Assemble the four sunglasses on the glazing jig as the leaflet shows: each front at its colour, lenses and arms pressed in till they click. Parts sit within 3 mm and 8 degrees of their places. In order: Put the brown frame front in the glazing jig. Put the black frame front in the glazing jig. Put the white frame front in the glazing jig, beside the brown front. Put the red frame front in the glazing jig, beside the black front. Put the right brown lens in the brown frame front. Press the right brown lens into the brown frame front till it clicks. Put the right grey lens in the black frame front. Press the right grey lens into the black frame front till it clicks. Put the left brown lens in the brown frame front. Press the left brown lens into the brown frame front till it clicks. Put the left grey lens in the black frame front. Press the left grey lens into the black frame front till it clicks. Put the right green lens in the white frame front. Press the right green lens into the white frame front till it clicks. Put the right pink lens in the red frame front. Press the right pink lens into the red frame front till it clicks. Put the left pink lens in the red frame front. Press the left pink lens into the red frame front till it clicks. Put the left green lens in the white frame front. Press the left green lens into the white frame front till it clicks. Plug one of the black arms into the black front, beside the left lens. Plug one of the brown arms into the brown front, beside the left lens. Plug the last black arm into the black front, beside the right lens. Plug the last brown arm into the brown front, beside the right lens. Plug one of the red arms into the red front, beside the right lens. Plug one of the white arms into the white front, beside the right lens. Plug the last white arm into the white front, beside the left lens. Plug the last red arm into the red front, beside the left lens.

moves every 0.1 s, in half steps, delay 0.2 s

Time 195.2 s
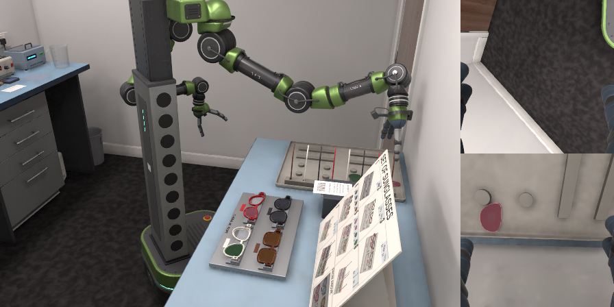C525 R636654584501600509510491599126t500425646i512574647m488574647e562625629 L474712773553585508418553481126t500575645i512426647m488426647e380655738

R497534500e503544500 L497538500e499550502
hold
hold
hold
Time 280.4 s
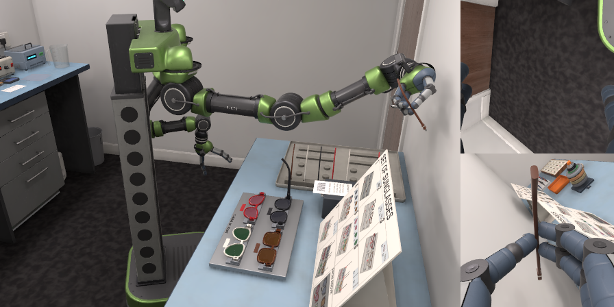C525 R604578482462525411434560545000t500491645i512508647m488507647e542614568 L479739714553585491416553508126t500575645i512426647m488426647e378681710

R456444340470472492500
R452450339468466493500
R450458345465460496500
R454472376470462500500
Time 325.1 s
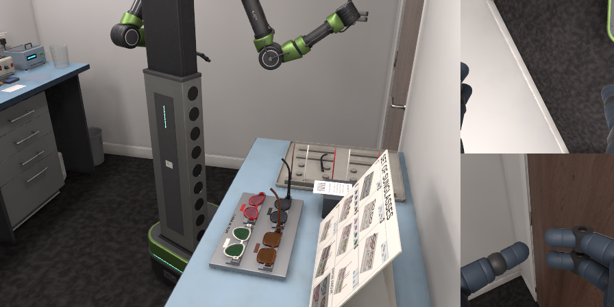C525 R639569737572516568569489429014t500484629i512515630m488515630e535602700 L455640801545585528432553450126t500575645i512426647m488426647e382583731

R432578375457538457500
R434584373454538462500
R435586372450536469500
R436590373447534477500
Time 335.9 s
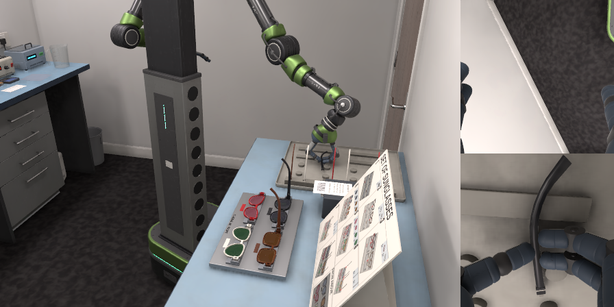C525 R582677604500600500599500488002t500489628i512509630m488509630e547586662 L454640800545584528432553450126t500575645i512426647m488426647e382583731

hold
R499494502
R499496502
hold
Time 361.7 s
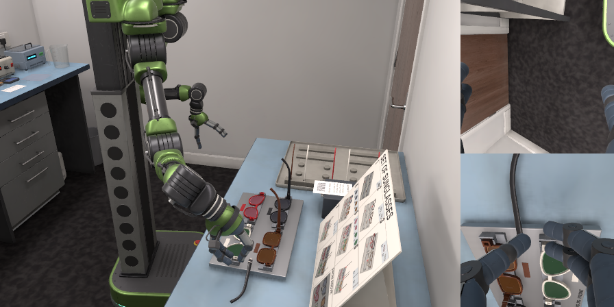C525 R500665457521597511405518525013t500485646i512515647m488514647e448630537 L474701708550585480419553525126t500575645i512426647m488426647e375643726

R511504486501500488500
R510506490501500488500
R509504489503500490500
R508506493503500490500
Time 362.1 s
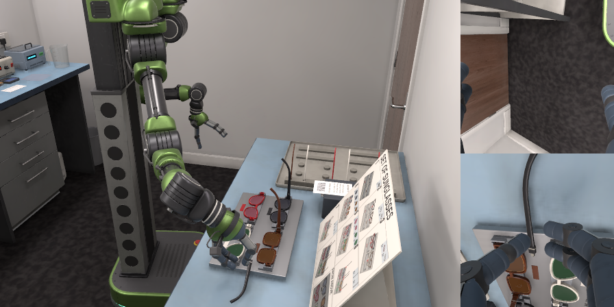C525 R502666454527595512406524525013t500485646i512515647m488514647e448627535 L474701708550585480419553525126t500575645i512426647m488426647e375643726

R506506495502500491500
R506508499
R504508501
R503506502
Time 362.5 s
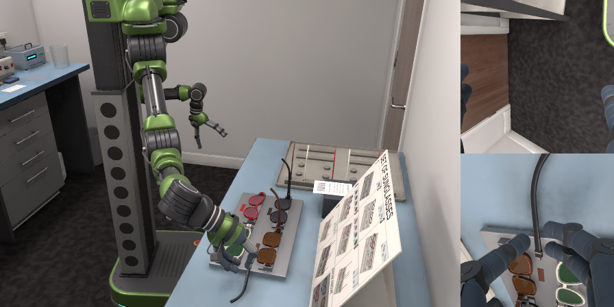C525 R503668453532594513407528526013t500485646i512515647m488514647e448626533 L474701708550585480419553525126t500575645i512426647m488426647e375643726

R503506502
hold
R500504503
R500502503
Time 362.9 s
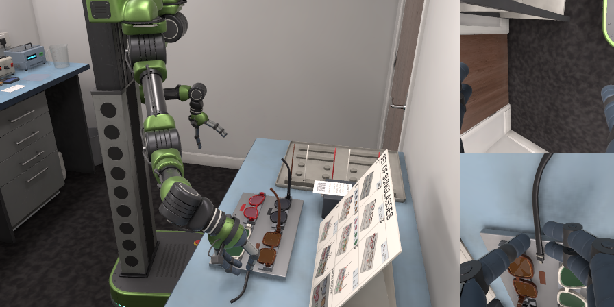C525 R504669453532594513408528526013t500485646i512515647m488514647e448626533 L474701708550585480419553525126t500575645i512426647m488426647e375643726

R500502503
hold
hold
hold
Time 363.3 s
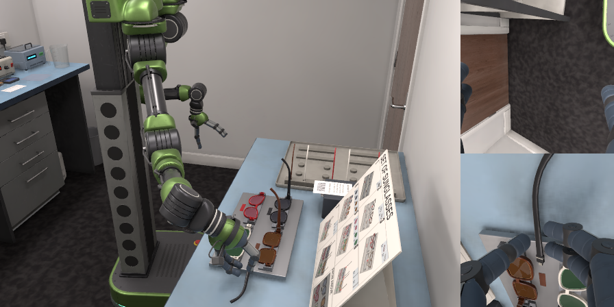C525 R504670453532594513408528526013t500485646i512515647m488514647e448626534 L474701708550585480419553525126t500575645i512426647m488426647e375643726

R502506504502500501500
R505516504503500502500
R506524505
R508526506
R508524506500500503500
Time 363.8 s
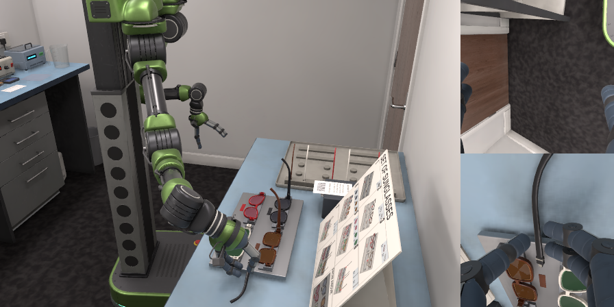C525 R505671453532594514407527526013t500485646i512515647m488514647e449625533 L474701709550585480419553525126t500575645i512426647m488426647e375643726

R506520505
hold
R502504504500500500500
hold
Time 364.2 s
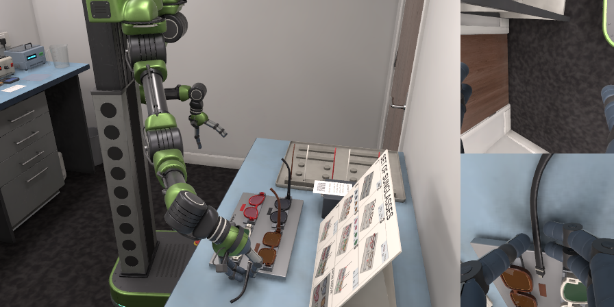C525 R506675453530594515407526526013t500485646i512514647m488514647e450624533 L474701708550585480419553525126t500575645i512426647m488426647e375643726

hold
Rt500506500i500496500m500494500
hold
Rt500506500i500496501m500494500
Rt500501500i500499501m500494500
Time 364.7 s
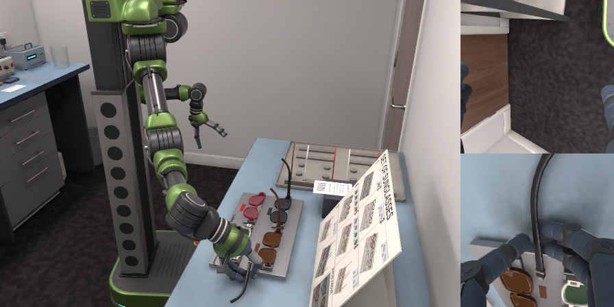C525 R506676454530594515407526526008t500487646i512512646m488512647e450625533 L474701709550584480419553525126t500575645i512426647m488426647e375643726

Rt500506497i500498499m500496498
Rt500511495i500494497m500494497
Rt500514492i500491495m500492495
Rt500513494
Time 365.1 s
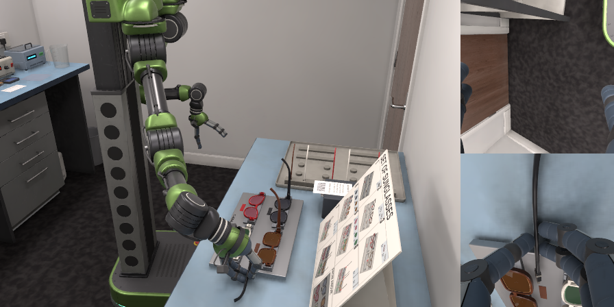C525 R506676454530594515407526526001t500490645i512509646m488507647e450625533 L474701709550585480419553525126t500575645i512426647m488426647e375643726

Ri500491496m500490495
Rm500490496
hold
hold
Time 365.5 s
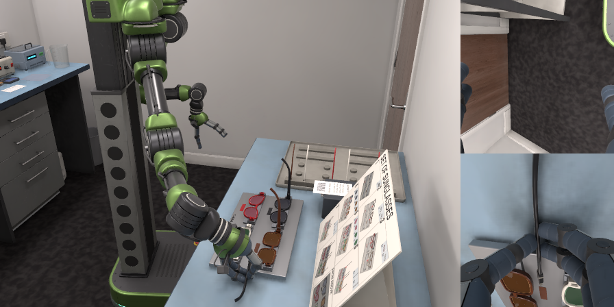C525 R506676454530594515407526526000t500492644i512509645m488508646e450625533 L474701708550585480419553525126t500575645i512426647m488426647e375643726

R497490500
R493482500
R491476498
R491474498
R491474498
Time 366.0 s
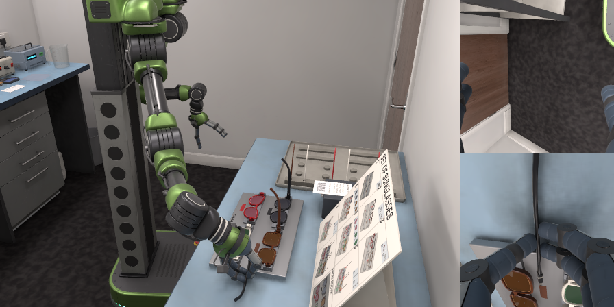C525 R506675453530594515407526526000t500492644i512509645m488508646e449624533 L474701708550585480419553525126t500575645i512426647m488426647e375643726

R491476498
R493482500
hold
hold
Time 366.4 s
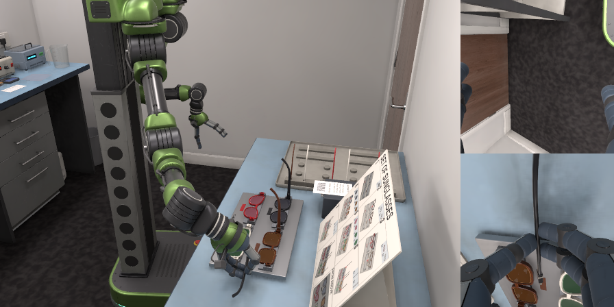C525 R505671453531594515407526526000t500492644i512509645m488508646e449624533 L474701708550585480419553525126t500575645i512426647m488426647e375643726

hold
hold
R499478502
R499456504497498500500
R499428517482488504500
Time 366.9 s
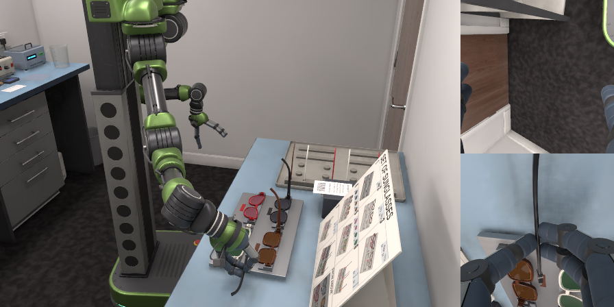C525 R504670453530594515407526526000t500492644i512509645m488508646e449624532 L474701708550585480419553525126t500575645i512426647m488426647e375643726

R503416535464476505500
R505420559444464507500
R506432580431456505500
R505448595423450501500
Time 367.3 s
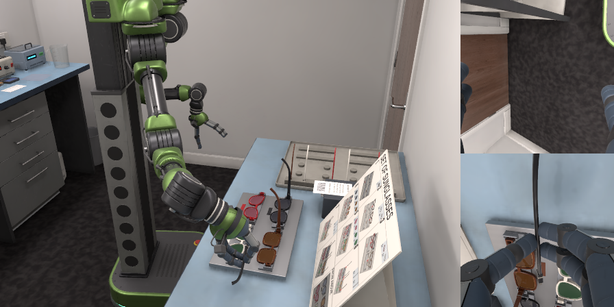C525 R505660455528596506405527516000t500492644i512509645m488508646e449630538 L474701708550585480419553526126t500575645i512426647m488426647e375643726

R506460603421448497500
R507470606420448492500
R508478607420448486500
R511484607420446479500
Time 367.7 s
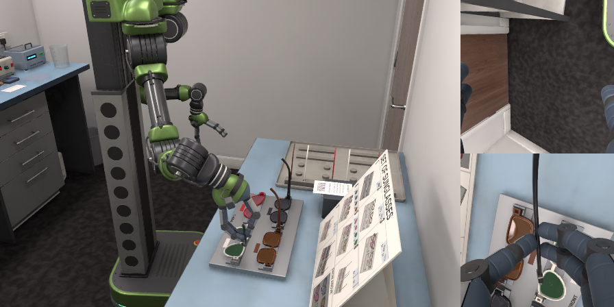C525 R506652469530592473405525479000t500492644i512509645m488508646e447647555 L474701709550585480419553525126t500575645i512426647m488426647e375643726

R514490607422446473500t500511496i500490496
R516494603424446467500
R517498599428448462500
R521500594431448455500
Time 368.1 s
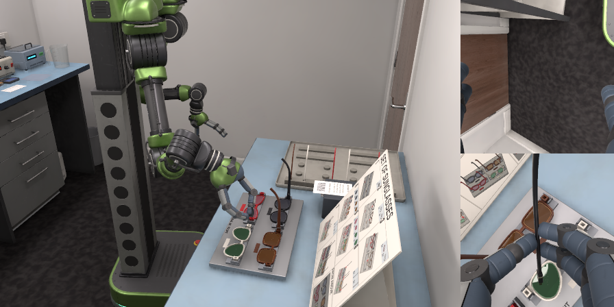C525 R508649485551569449419518444000t500492645i512509645m488508646e440659575 L474701709550585480419553526126t500575645i512426647m488426647e375643726

R529504588435448450500
R537510579439448445500
R548516565443450443500
R566522538452458451500
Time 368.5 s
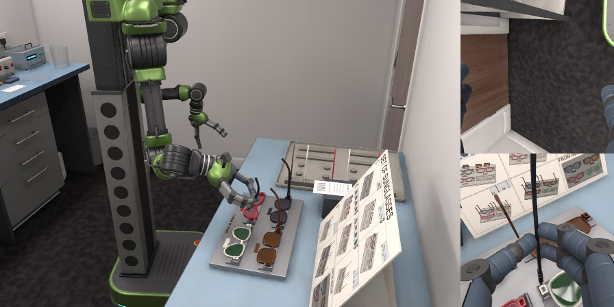C525 R513648499579533448443508418000t500492645i512508645m488508646e434664591 L474701709550584480419553525126t500575645i512426647m488426647e375643726

R581526512466468462500
R580522494480480477500
R567518488491490488500
R542510492
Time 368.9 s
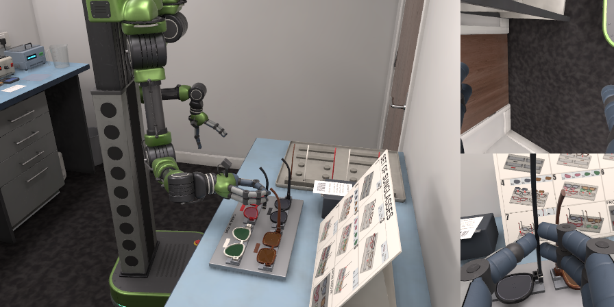C525 R524651506593499464464498407000t500492645i512508645m488508646e436663588 L474701709550584480419553525126t500575645i512426647m488426647e375643726

hold
hold
hold
hold
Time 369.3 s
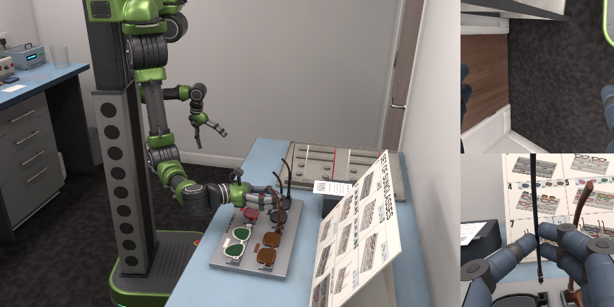C525 R531653504594495466466497406000t500492645i512508645m488508646e438663585 L474701709550585480419553525126t500575645i512426647m488426647e375643726

R500510500500504500500
R500520500500506500500
R502528501501508498500
R502528501501508498500
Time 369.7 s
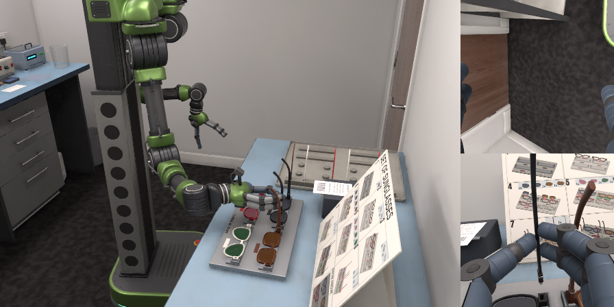C525 R531654504594495465465497406000t500492645i512508645m488508646e438663586 L474701709550585480419553525126t500575645i512426647m488426647e375643726

R502526501
R499520502500504500500
R499516502
R499512502
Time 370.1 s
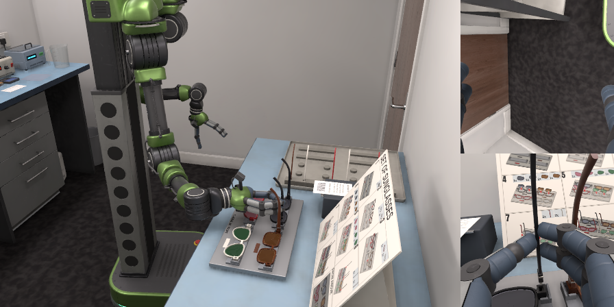C525 R531658504592495462462498408000t500492645i512508645m488508646e438663587 L474701709550585480419553525126t500575645i512426647m488426647e375643726

R499508502
hold
hold
hold
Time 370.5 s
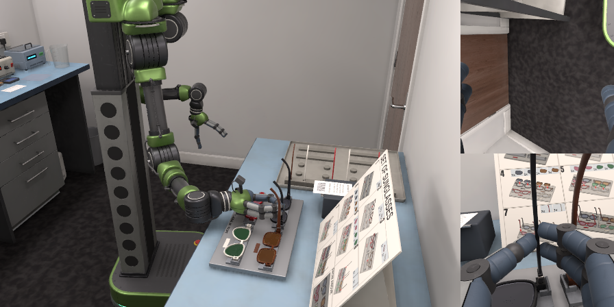C525 R531660504592495461461498408000t500492645i512508645m488508646e438663588 L474701709550584480419553525126t500575645i512426647m488426647e375643726

Rt500518490i500485493m500485493
R502502501t500524486i500480490m500480490
R502506501t500524485
R500514500m500479489
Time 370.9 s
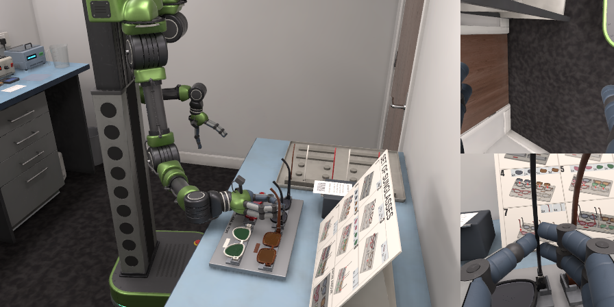C525 R531660504592495461461498408000t500492645i512508645m488508646e438663588 L474701709550584480419553525126t500575645i512426647m488426647e375643726

R499520502
R499526502t500523486i500480489
R499532502
R500536500t500524485i500481491
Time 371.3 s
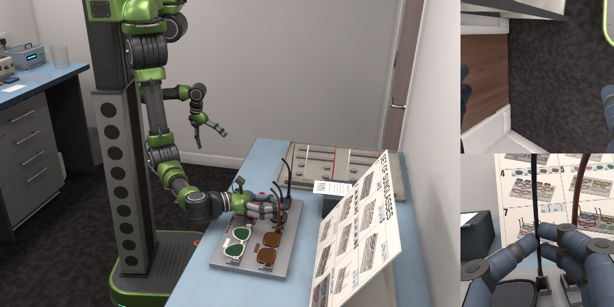C525 R531661504592494461461497408000t500493644i512508645m488507646e438663587 L474701709550584480419553525126t500575645i512426647m488426647e375643726

R500538500
R503534500
R503512500
R502502501
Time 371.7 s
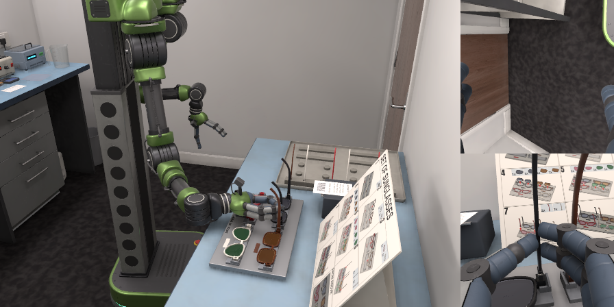C525 R531663504592493461461497408000t500494643i512509646m488508646e438663587 L474701709550584480419554525126t500575645i512426647m488426647e375643726

R502500501
hold
hold
hold
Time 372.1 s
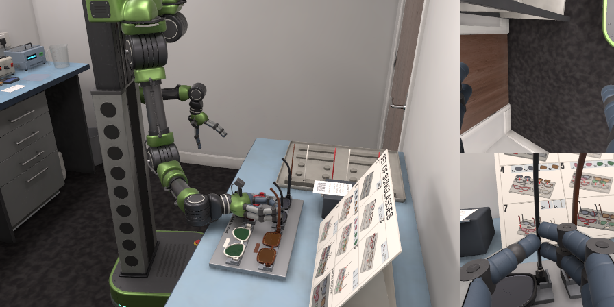C525 R531663504592494461461498408000t500494643i512509646m488508646e438663588 L474701709550584480419553525126t500575645i512426647m488426647e375643726

hold
R500502500t500512494i500489496m500489495
R500500500t500499500i500499500m500499500
Rt500498500i500501500m500501500
Rt500498500i500503500m500502500
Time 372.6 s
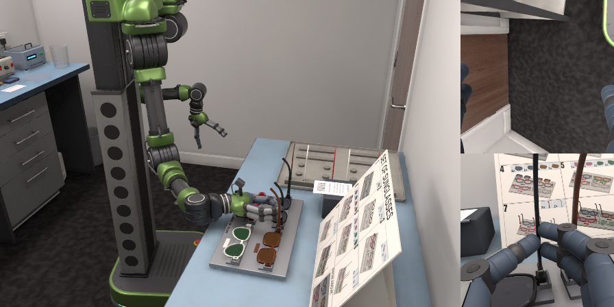C525 R531663504592495461461498408000t500494643i512510646m488508647e438663588 L474701709550584480419553525126t500575645i512426647m488426647e375643726

Rt500497500i500504500m500504500
R499498502i500504500
R488494506t500497500i500502500
R473492512t500497501m500503500
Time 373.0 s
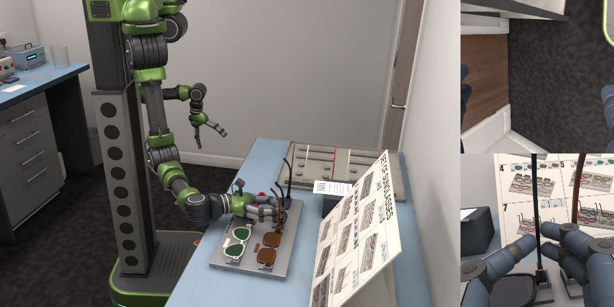C525 R531663504592495461461498408005t500490644i512513647m488511647e438663588 L474701709550585480419553525126t500575645i512426647m488426647e375643726

R461490518t500496501i500501500
R453488522
R456482527500502497500t500497501
R468470531499504494500
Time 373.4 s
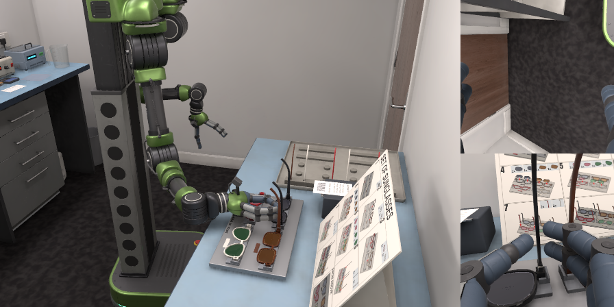C525 R527662505592495461461498408011t500486645i512514647m488514647e436664591 L474701709550585480419553525126t500575645i512426647m488426647e375643726

R490446545500510487500
R515418559500516480500
R534392577502524471500
R544378590502528468500
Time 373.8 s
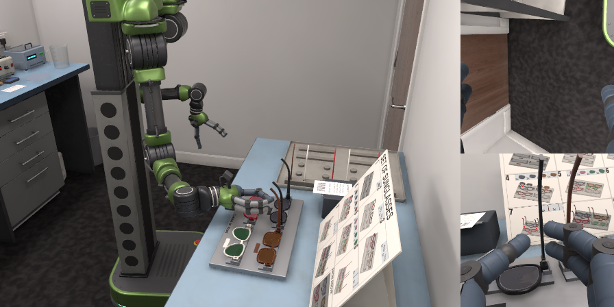C525 R523656511590492458458499409014t500484645i512515647m488515647e432665599 L474701709550584480419553525126t500575645i512426647m488426647e375643726

R558378602502532468500
R570388612500536470500
R586412621500538474500
R597436630499540479500
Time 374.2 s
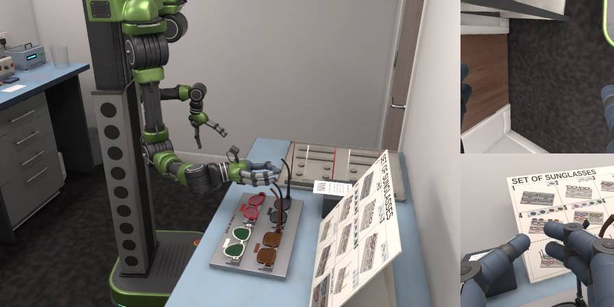C525 R531637524580479445445508417014t500484645i512515647m488515647e427666611 L474701709550585480419553525126t500575645i512426647m488426647e375643726

R601462638501542486500
R599482647503546490500
R593498652506548495500
R581512653510550500500
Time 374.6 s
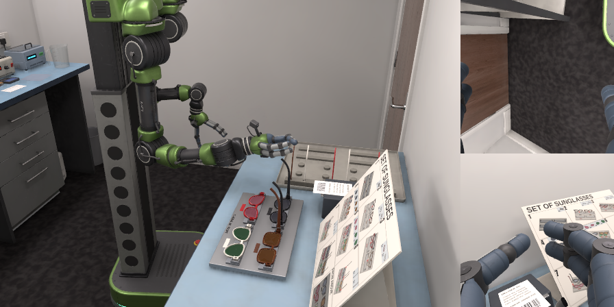C525 R546627544563471428429515432014t500484645i512515647m488515647e424666610 L474701709550584480419553525126t500575645i512426647m488426647e375643726

R569528654515552507500
R555544651520556510500
R537568642525558517500
R517590622531562522500
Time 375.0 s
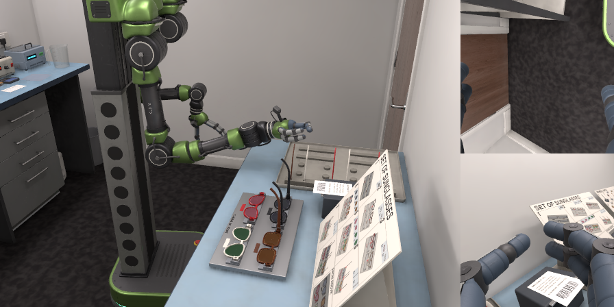C525 R559629567540475412413518455014t500484645i512515647m488515647e440665609 L474701709550585480419553525126t500575645i512426647m488426647e375643726

R493614588535566524500
R471628551536570525500
R455624513532570524500
R445608486528564519500
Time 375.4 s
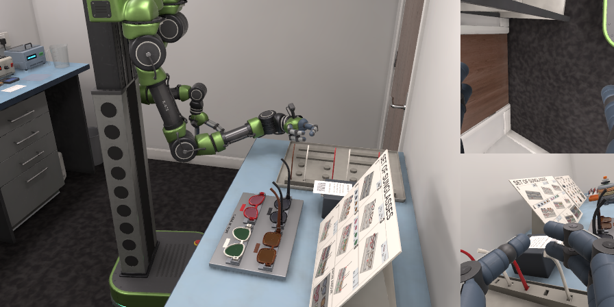C525 R561645585509494401401512490014t500484645i512515647m488515647e458661617 L474701709550585480419553525126t500575645i512426647m488426647e375643726

R453574469520546513500
R464542465512528507500
R479518471
hold
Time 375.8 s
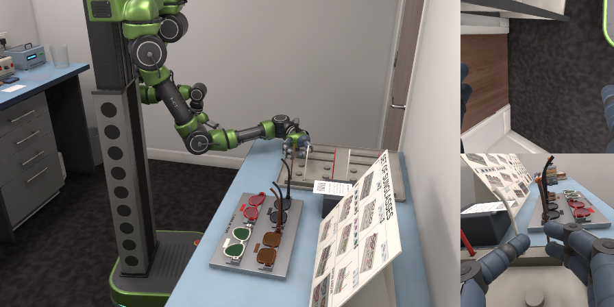C525 R553662583478506403403501523014t500484645i512515647m488515647e466658618 L474701709550585480419553525126t500575645i512426647m488426647e375643726

hold
hold
hold
hold
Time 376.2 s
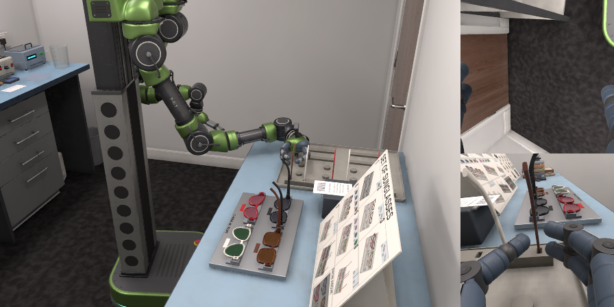C525 R552663581474508404403500526014t500484645i512515647m488515647e465658618 L474701709550585480419553525126t500575645i512426647m488426647e375643726

hold
R497498498
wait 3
R495498486500504500500
R494498475500506500500
R491498463500506500500
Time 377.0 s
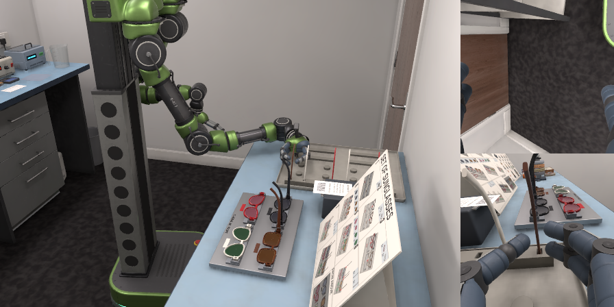C525 R551663580474508404403500526014t500484645i512515647m488515647e465658618 L474701709550585480419553525126t500575645i512426647m488426647e375643726

R490498460500506500500
R489500461
R489500469
hold
